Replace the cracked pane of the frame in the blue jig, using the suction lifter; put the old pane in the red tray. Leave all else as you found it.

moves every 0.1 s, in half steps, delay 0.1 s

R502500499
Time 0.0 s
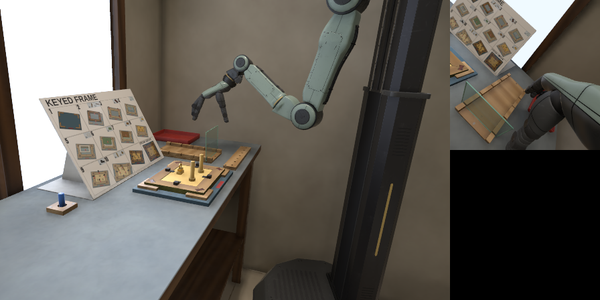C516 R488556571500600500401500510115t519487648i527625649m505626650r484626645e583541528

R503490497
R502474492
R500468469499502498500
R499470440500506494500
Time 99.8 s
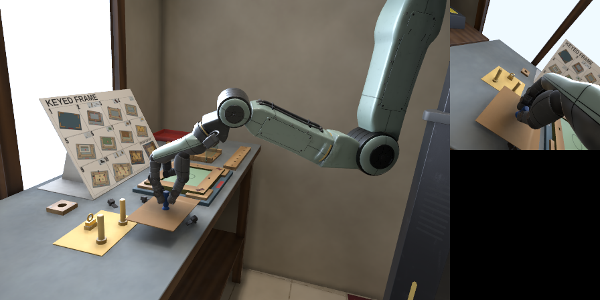C516 R467576411493600499405493529002t520545649i531566651m508567650r486552568e589543421

R493530415
R497540450
R501540482
R502530499
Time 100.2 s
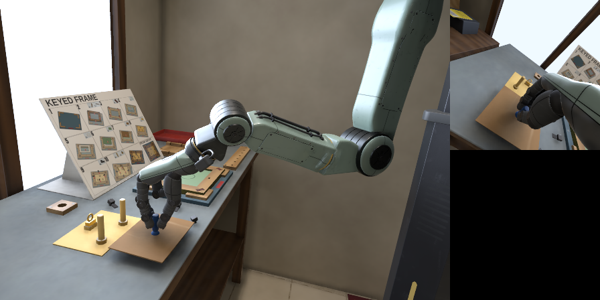C516 R465583392493600499404493529002t520545649i531566651m508567650r486552568e586542418

R503518503
R501510502
R502506501
hold
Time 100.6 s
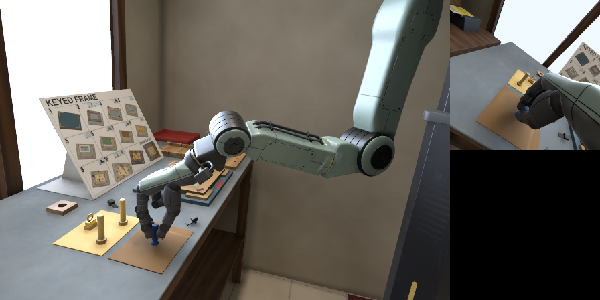C516 R465586392493600499404493528002t520545649i531566651m508567650r486552568e586542418

hold
R497502505493500486500
R490502506489500470500t501512496
R484502506489500464500
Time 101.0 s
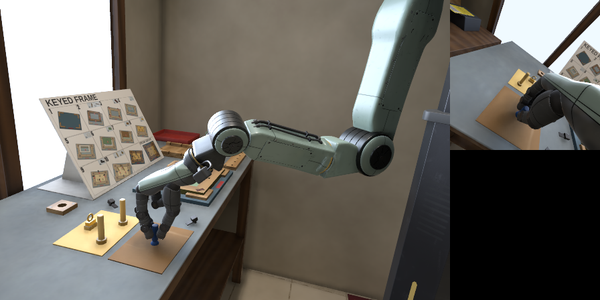C516 R465586392497600497404498529002t520545649i531566651m508567650r486552568e584542418

R484504506491500464500
R488504507491500471500
R495504505494500478500
R499504504497500489500
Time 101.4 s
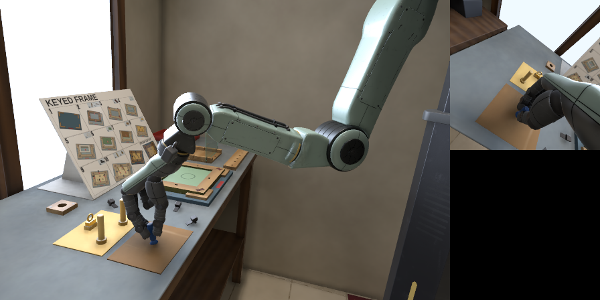C516 R462586393521597489407524528002t520544649i531565650m508566649r486552568e568539416

hold
R504496501
R504488501500500500500
R503474503
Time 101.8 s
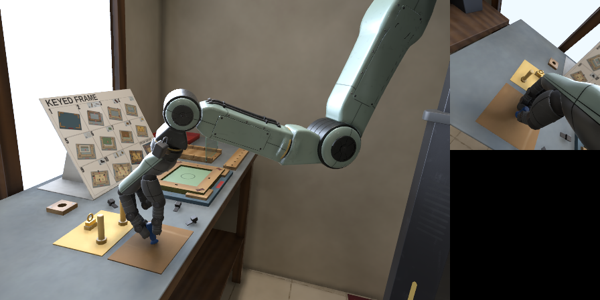C516 R462585393527596488408529527002t520544649i531565650m508566650r486552568e564538415

R503462511
R508460541501500504500
R514466572502500507500
R519482594504500509500
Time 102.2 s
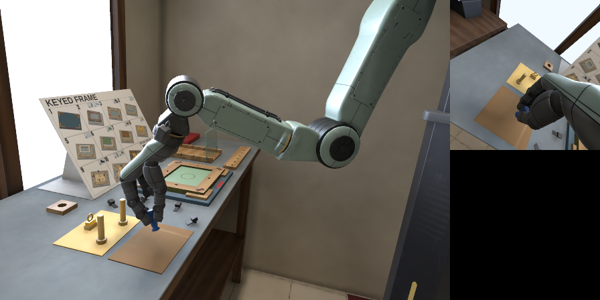C516 R463577399524596489408526528002t520544649i531565650m508566650r486552568e566538418

R520496605503500511500
R519502607503500511500
R520504605505500512500
R520504605505500512500
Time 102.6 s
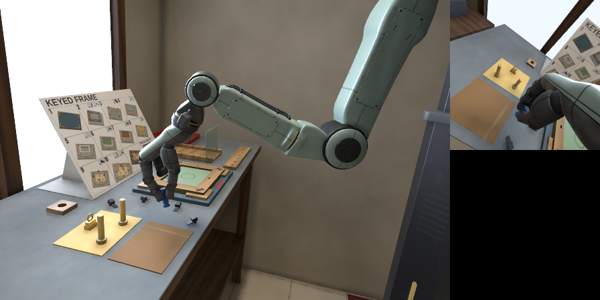C516 R466575419517598490406519528002t520544649i531565650m508566650r486552568e573540422

R519502607505500512500
R519502607505500512500
R519502607506502510500
R519502607506502510500
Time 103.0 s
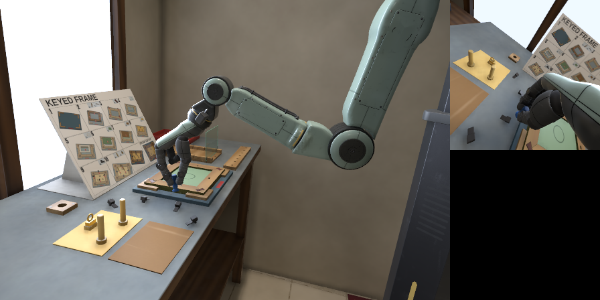C516 R469576445507600494404509528002t520544649i531565650m508566650r486552568e580542427

R520502605505500512500
R520502605503500511500
R520504603503502511500
R519514594504502509500
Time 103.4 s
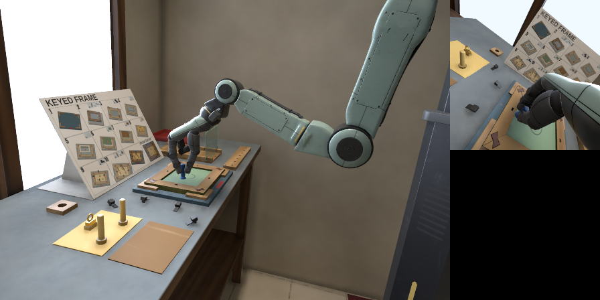C516 R472575465500600496404501528002t520544649i531565650m508566650r486552568e582542429

R515522576504500507500
R509526544503500505500
R505526514
R504520501
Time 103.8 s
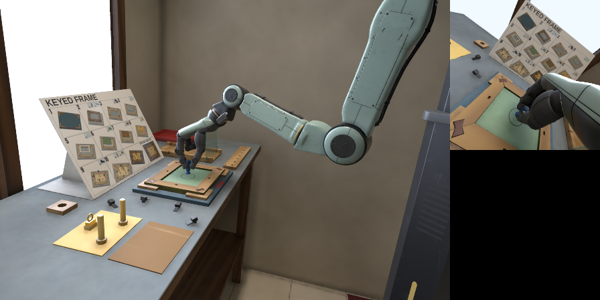C516 R474580481494600498404495529002t520544649i531565650m508566650r486552568e582541432

R502510499
R504506499502500501500
hold
hold
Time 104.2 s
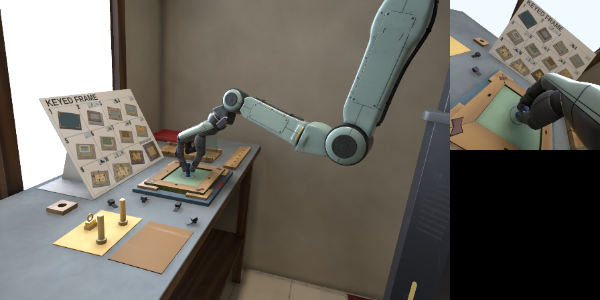C516 R474581481494600499404494528002t520544649i531565650m508566650r486552568e583542432

R504500501
R504496501
R501490502
R501482502
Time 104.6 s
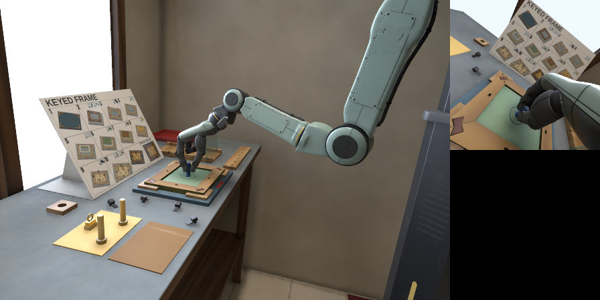C516 R474581481494600499404494528002t520544649i531565650m508566650r486552568e582542432

R504478501
R503478497
R500486469
R495496434
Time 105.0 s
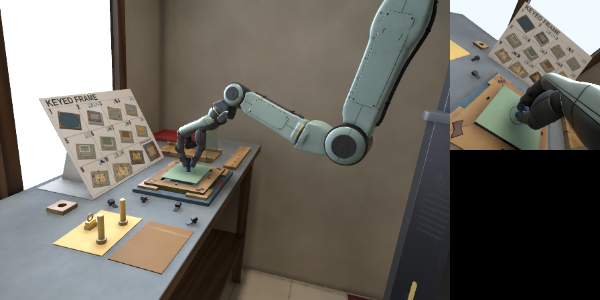C516 R474576481494600499404494529002t520544649i531565650m508566650r486552568e582542432

R493502409
R494504399
R492502397
R492502398
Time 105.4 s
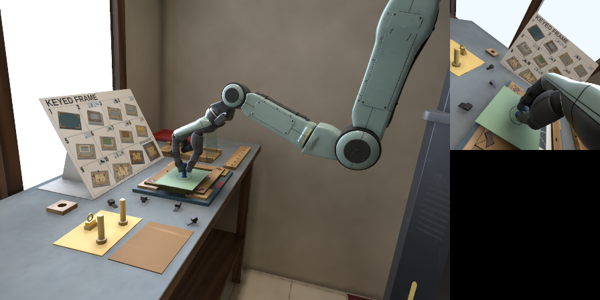C516 R472576459494600499404494529002t520544649i531565650m508566650r486552568e588543425

R491504400t502513496m500497499
R491504400
R492502398
R492502398
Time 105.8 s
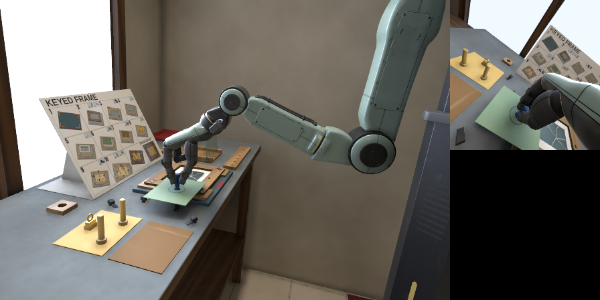C516 R470576439494600500404494529002t520544649i531565650m508567650r486552568e591543423

R490504398
R490504398
R492502398501500498500
R491504400
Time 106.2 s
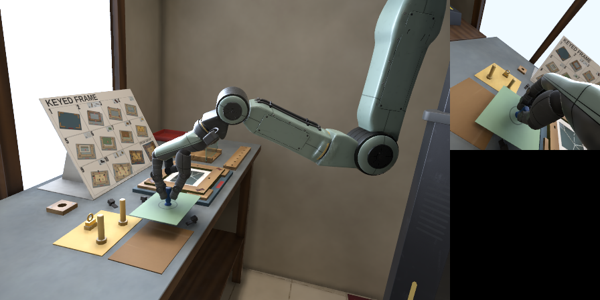C516 R467576416494600500404494529002t520544649i531565650m508567650r486552568e590543421

R490514404
R494526414
R496536445
R501540480
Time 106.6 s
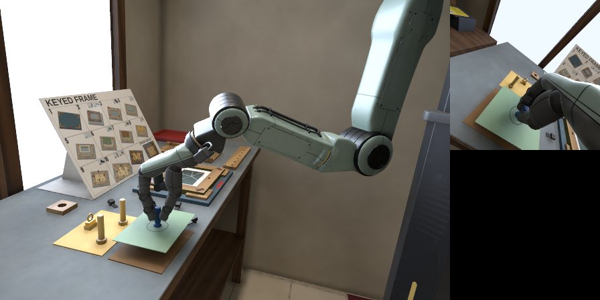C516 R465580393495600501404495529002t520544649i531565650m508567650r486552568e584542417

R502532499
R503520503
hold
R503506503
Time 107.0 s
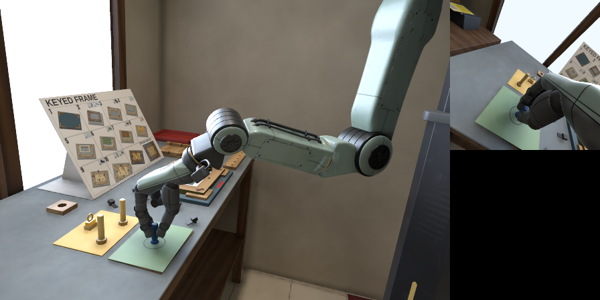C516 R465586392495600500404495529002t520544649i531565650m508567650r486552568e584542418

hold
hold
R495502505495500486500
R488502505489500470500
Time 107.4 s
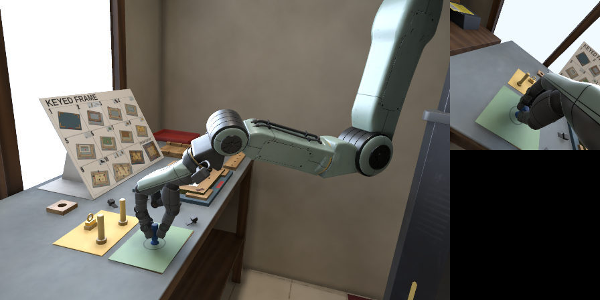C516 R465586392494600500404495529002t520544649i531565650m508567650r486552568e585542418

R484502506489498464500
R486502507490498466500
R490504506491500471500
R495504505494500478500
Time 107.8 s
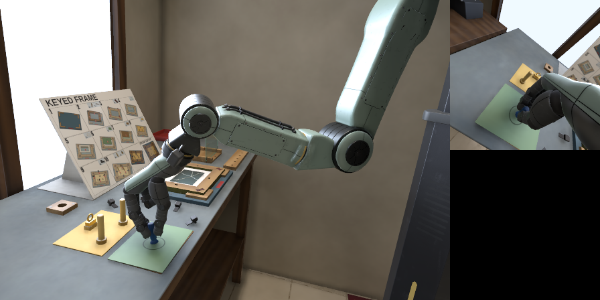C516 R463585393518598493406519528002t520544649i531565650m508567650r486552568e570539415

R497504503497500489500
R501502502
R504496501
R503490503500500500500
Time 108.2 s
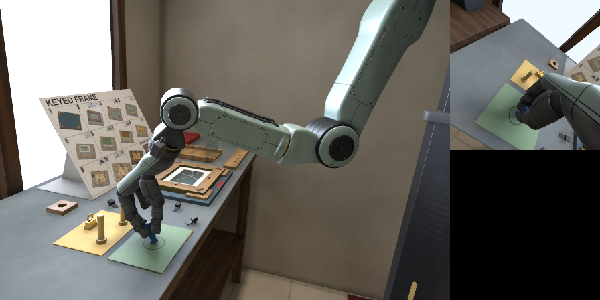C516 R462585393528595490408530527002t520544649i531565650m508567650r486552568e563537415

R502476507
R502464515
R502462540501500504500
R504470569502500507500
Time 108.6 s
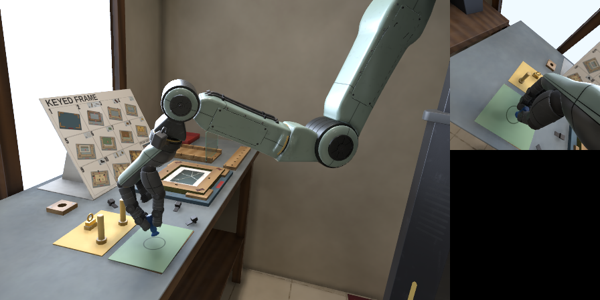C516 R462579396527596490408529527002t520544649i531565650m508567650r486552568e563537416

R507484591504500509500t503513496m500496498
R504496600503500511500
R505504605503500511500
R505504605504500509500
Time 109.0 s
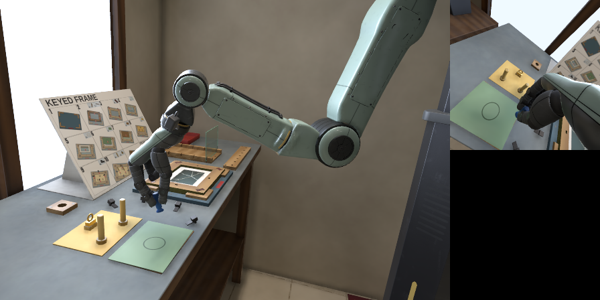C516 R462576413521597492407523527002t520544649i531565650m508567650r486552568e567539420

R506504603506502510500
R504502602505502512500
R506502603505500512500
R507502605505500512500
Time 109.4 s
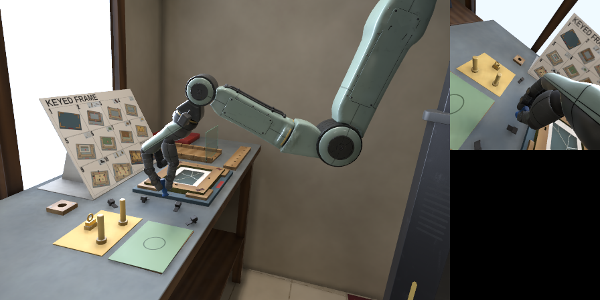C516 R462576438512599494405513528002t520544649i531565650m508567650r486552568e572540427

R506502603503500511500
R506502603503500511500
R506504603505502512500
R506504601505502512500
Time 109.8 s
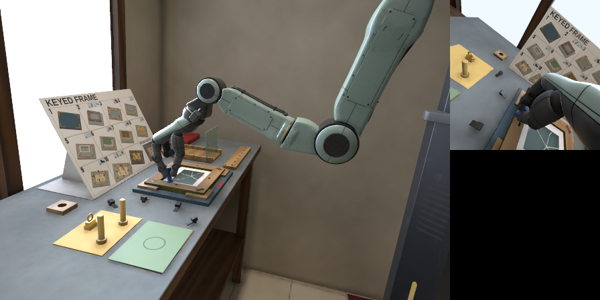C516 R462576458505600496404506528002t520544649i531565650m508567650r486552568e573540431

R506502595506500510500
R507502585504500509500
R504502561502500507500
R505502536
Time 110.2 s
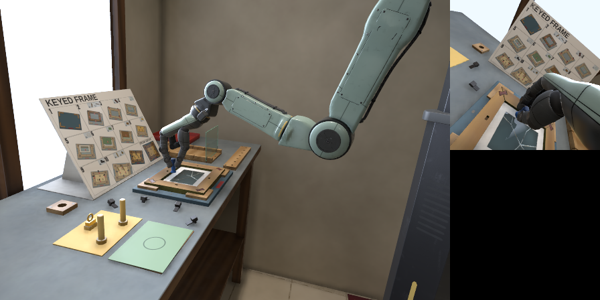C516 R462577481497600499404497528002t520544649i531565650m508567650r486552568e572539437

R504502518501502502500
R502500509
R503500505502500501500
hold
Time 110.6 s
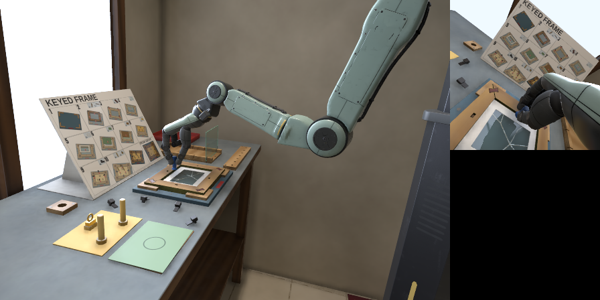C516 R462577484495600500404495529002t520544649i531565650m508567650r486552568e572539438

hold
hold
hold
R504516501
R503528503498500499500
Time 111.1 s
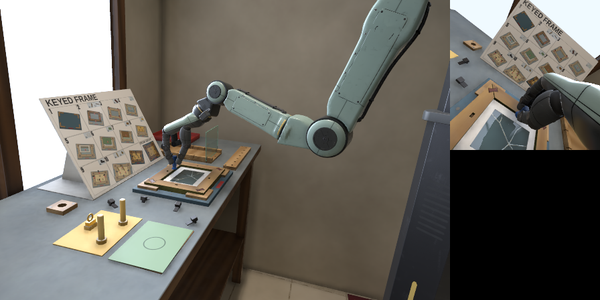C516 R462577484495600501404495529002t520544649i531565650m508567650r486552567e572539438

R503528503
R501518502
R504512501
R504508501
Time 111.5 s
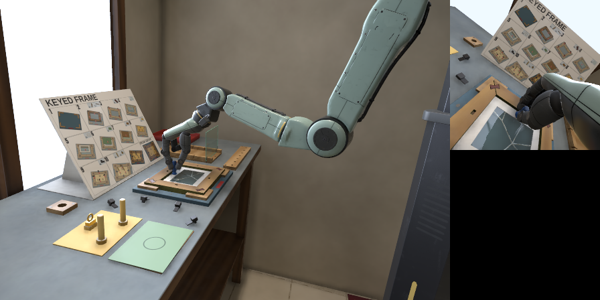C516 R462582485496600500404496529002t520544649i531565650m508567650r486552568e572539438

hold
hold
R503502503
R504496501
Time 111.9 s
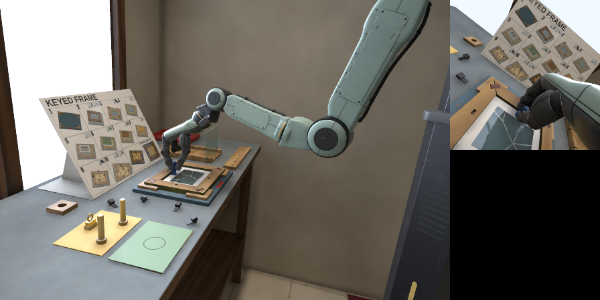C516 R462582484495600500404496528002t520544649i531565650m508567650r486552568e572539438

R504490501
R504484501
R503478503
R503476497
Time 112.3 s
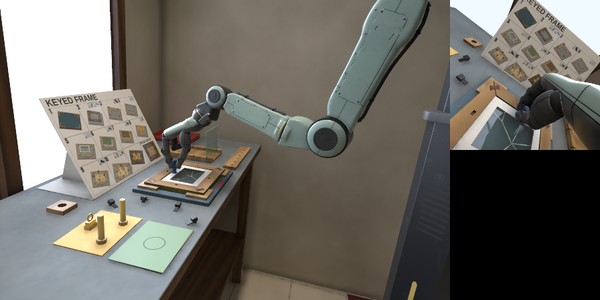C516 R462580484496600500404496529002t520544649i531565650m508567650r486552568e572539438

R498486468
R495498434
R493502411
R491500400
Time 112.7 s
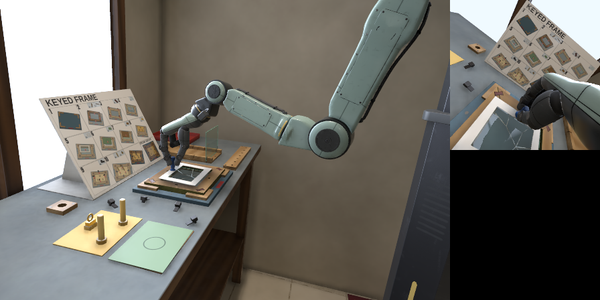C516 R461576477496600500404496529002t520544649i531565650m508567650r486552568e573539435

R492500398
R494502399
R494504399
R491502400
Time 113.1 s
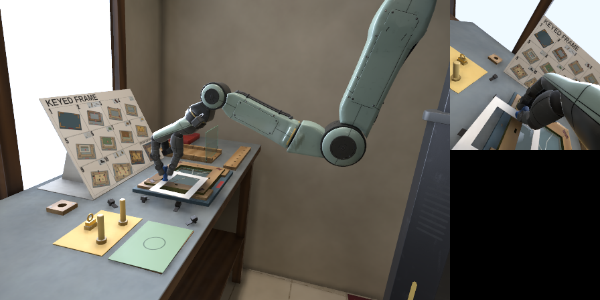C516 R459576452496600500404496529002t520544649i531565650m508567650r486552568e578541427

R490502398
R490502398
R492502398
R492500398
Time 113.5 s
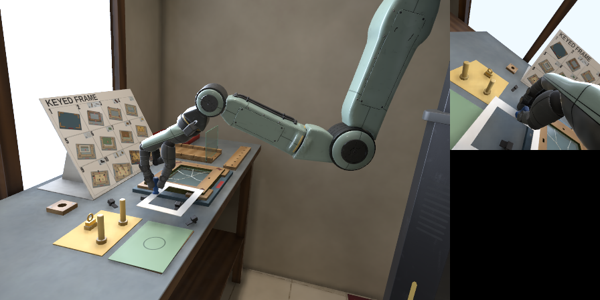C516 R457576432496600500404496529002t520544649i531565650m508567650r486552568e578541423

R492500398
R491504400
R490514404
R492524413
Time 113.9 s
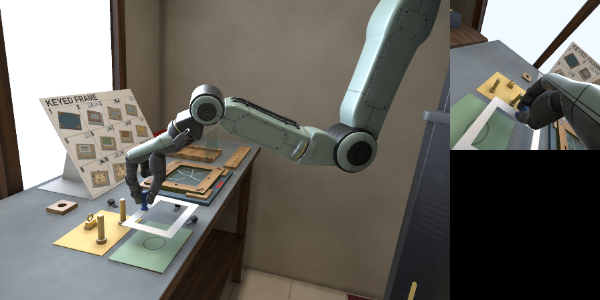C516 R455576409495600500404495529002t520544649i531565650m508567650r486552568e576541419

R498534446
R501538480
R501530496
R501518502
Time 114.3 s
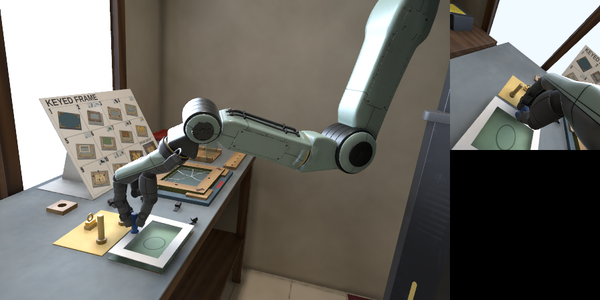C516 R453584396496600500404496529002t520544649i531565650m508567650r486552568e574540416

R503508503
R503506503
hold
hold
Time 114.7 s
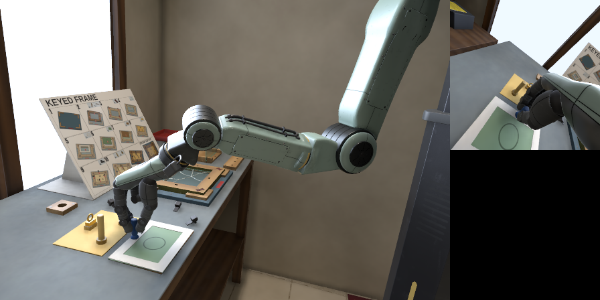C516 R453585396495600500404496529002t520544649i531565650m508567650r486552568e574540416

R511502499505500514500
R515502498509500529500
R519502497511500536500
R520504495511500536500
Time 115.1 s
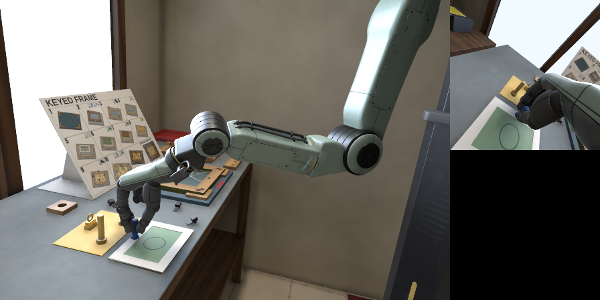C516 R454585396482598504406482528002t520545649i531565651m508567650r486552568e584542418

R518506496509500529500
R511506499506498522500
R506504500503498513500
R504502501501500504500
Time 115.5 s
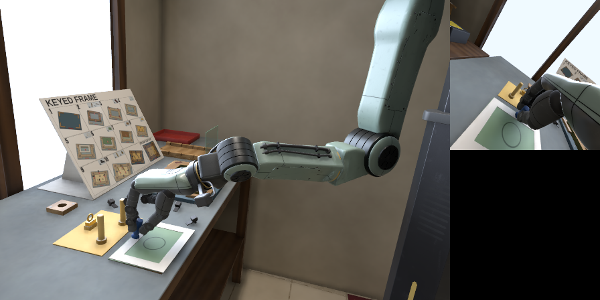C516 R456585395463592509411462526002t520545649i531565651m508567650r486552568e591543420

R504496501
R504486501
R503472505
R505462514500498500500
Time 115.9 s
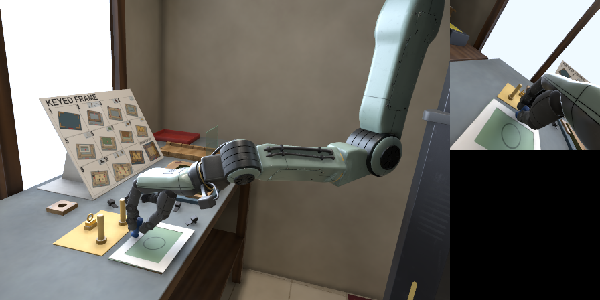C516 R456583395462592510412461526002t520545649i531565651m508567650r486552568e591543420

R512464542499490496500
R518472573500484492500
R520484590501480490500
R520496594501480490500
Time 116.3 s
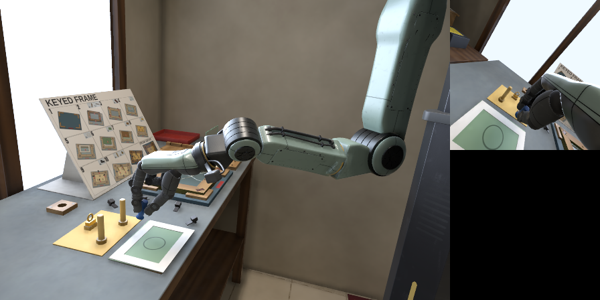C516 R458576406466594507408465518002t520545649i531565651m508567650r486552567e596543422

R520502594501480490500
R521502592501480490500
R521500592501480490500
R522502597501478488500
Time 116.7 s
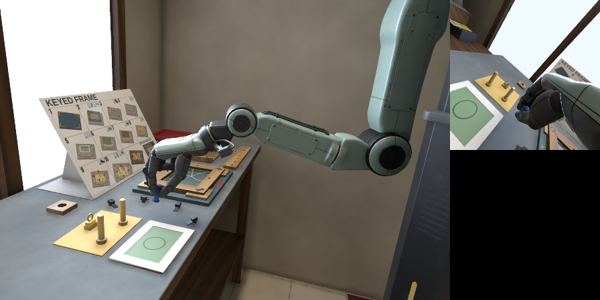C516 R462575423472596502404471505002t520545649i531565651m508567650r486552568e598543422

R523504601501478488500
R522502605501478488500
R521502607502476486500
R521502607502476486500
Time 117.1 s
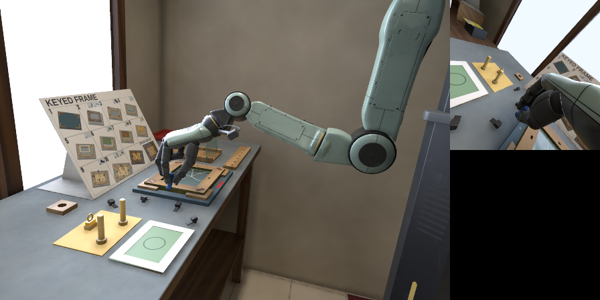C516 R467575448481598498403481486002t520545649i531565651m508567650r486552568e587543427

R524502606502476486500
R524502606500476485500
R521506601500478485500
R519520586501482488500
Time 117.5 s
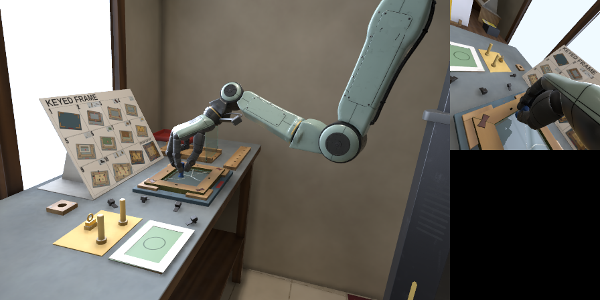C516 R472576471490599496406489468002t520545649i531565651m508567650r486552567e575539440

R515530560502488492500
R507530527501494496500
R502524507
R502516499
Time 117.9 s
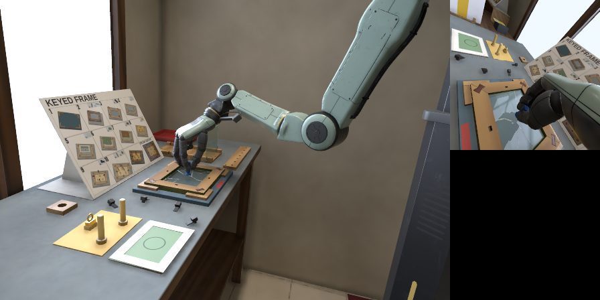C516 R474581481495600495408493461002t520545649i531565651m508567650r486552568e571537446

hold
R503506497
hold
hold
